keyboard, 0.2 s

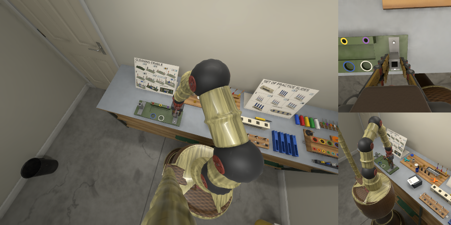R 66 920 376, 0 100 0, 96 0 -26, 34. Base. Camera 1015, 0 92 39, 100 0 0

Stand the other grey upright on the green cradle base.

> a1 z12
